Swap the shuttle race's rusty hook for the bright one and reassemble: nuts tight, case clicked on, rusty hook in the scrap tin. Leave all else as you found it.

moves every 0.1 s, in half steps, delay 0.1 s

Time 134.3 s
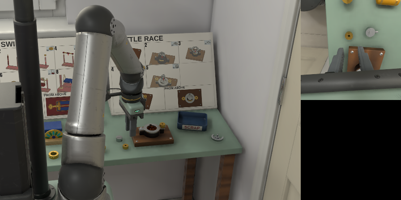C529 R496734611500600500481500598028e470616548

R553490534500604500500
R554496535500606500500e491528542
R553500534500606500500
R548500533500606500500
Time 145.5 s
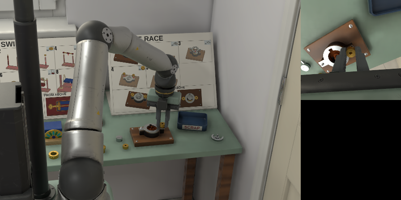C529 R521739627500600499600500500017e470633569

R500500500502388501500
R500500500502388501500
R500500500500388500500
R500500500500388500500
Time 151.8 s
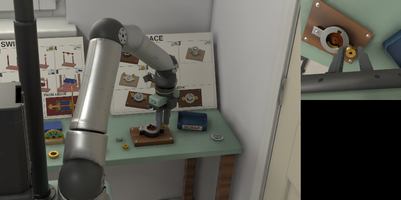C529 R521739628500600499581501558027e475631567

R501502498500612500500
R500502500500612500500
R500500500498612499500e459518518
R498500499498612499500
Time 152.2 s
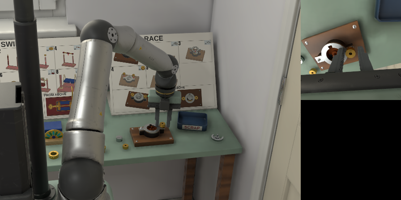C529 R521739627499600499597501476027e468634570

R499500502501594498500e462520518
R500500500500550500500
R500500500500514500500
hold
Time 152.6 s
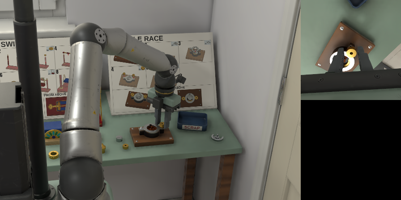C529 R521739628499600500578500437027e463637573

hold
R500500500500500500472
hold
hold
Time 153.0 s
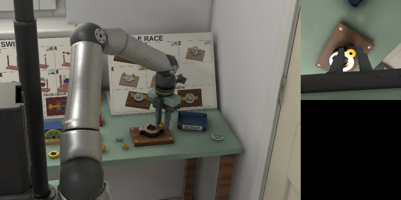C529 R521739627500600500577500437018e463637572

hold
R500500500500482500500
R500500500500438500500
R500500500500400500500
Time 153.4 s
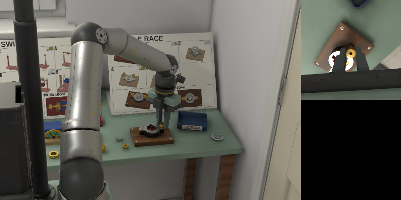C529 R521739627500600500589500455018e465636572

R500500500500388500500
R500500500500388500500
R500500500500388500500
R500500500500388500500
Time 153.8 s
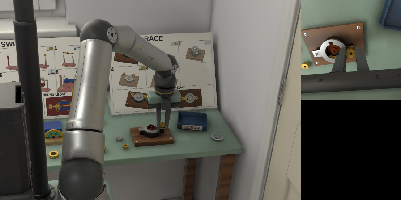C529 R521739627500600500592500538018e472632568

R500500500500388500500
R500500500500388500500e529492487
R500500500499386502500
R500500500499388502500
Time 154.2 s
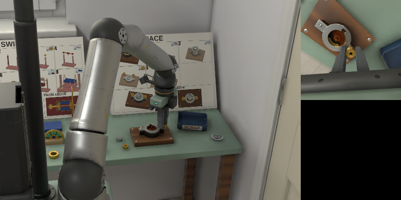C529 R521739627501600500531500595018e479630565

R500500500500388500500
R500500500500388500500
R502500501499388502500
R502500501499386502500
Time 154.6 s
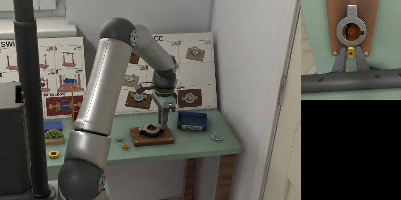C529 R521739627501600500448500586018e487628561

R502500501500388500500
R500500500500388500500
R500500500500388500500e526500488
R500500500500388500500
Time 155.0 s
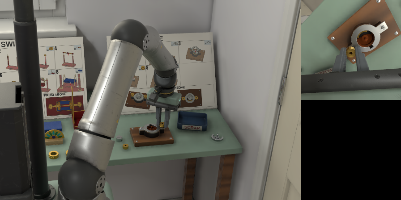C529 R521739627500600500401500516017e493628558

R500500500500388500500
R500500500500388500500
R500500500500388500500
R500500500500386500500
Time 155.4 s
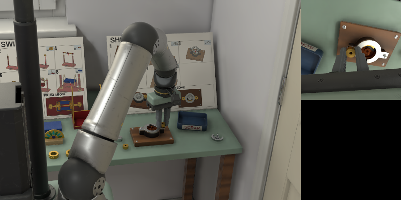C529 R521739627500600500423500436017e501629555

R500500500500388500500
R500500500500388500500
R502500501500388500500
R502500501500388500500e529510490
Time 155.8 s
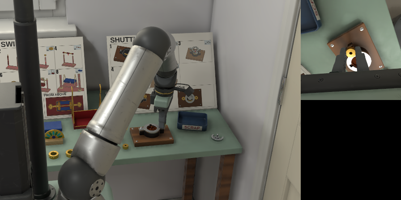C529 R521739627500600500499500400017e508631552

R502500501500388500500
R502500501500388500500
R502500501500388500500
R502500501500404500500
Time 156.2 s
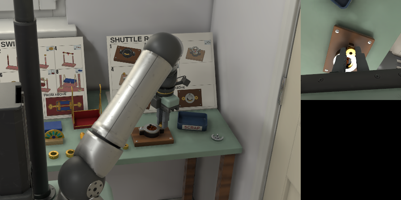C529 R521738627500600500575500434017e515634549

R502500501500448500500
hold
hold
R500500500500500500500
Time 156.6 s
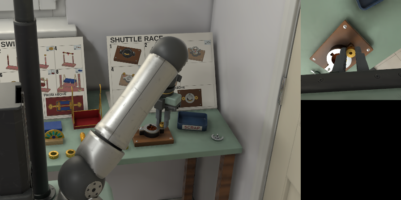C529 R521738627500600500589500454017e518635549

hold
hold
hold
R500500500500502500510
hold
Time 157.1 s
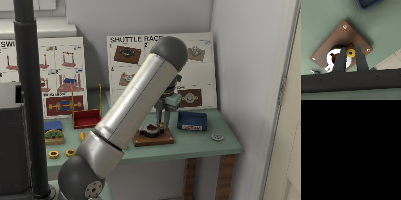C529 R521738627500600500589500453027e518635549

hold
R500500500500530500500
R500500500500578500500
R499500502500606500500
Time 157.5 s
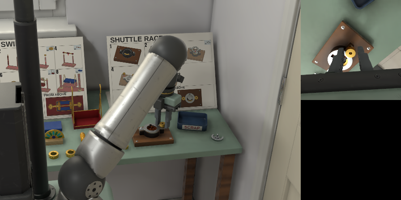C529 R521739627500600500572500431027e515634549

R500500503500612500500
R500500500500612500500
R500498500500612500500
R500498500500612500500
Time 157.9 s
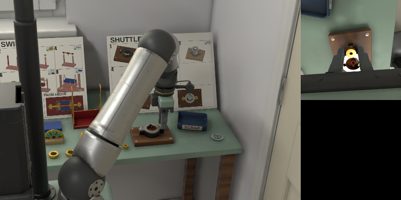C529 R521738627500600500495500400027e508631552

R500500500500612500500
R500500500500612500500
R500500500500614500500
R500500500500614500500
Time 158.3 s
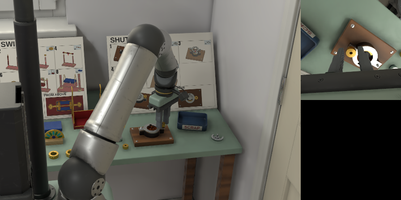C529 R521738628500600501420500439027e501629555

R500500500500612500500
R500500500500612500500
R500500500500612500500e462498518
R500500500500612500500
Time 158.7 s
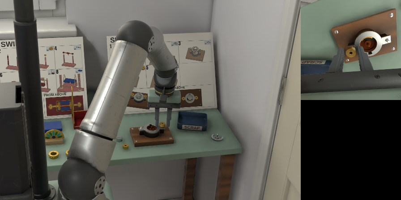C529 R521738627500600501402500521027e493628558

R500500500500612500500
R501500498500612500500
R500500500500612500500
R500500500500612500500
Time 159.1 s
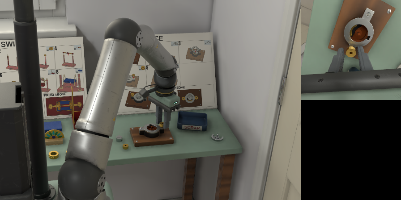C529 R521738627501600500443500582027e488628560

R500500500500612500500
R500500500500612500500
R500500500500612500500
R500500500500612500500
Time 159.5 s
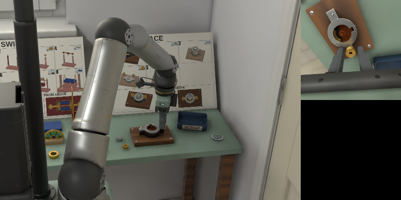C529 R521738627500600500536500593027e479630564

R500502500500612500500e463512519
R500502500500612500500
R497500500500614500500
R500500500500612500500
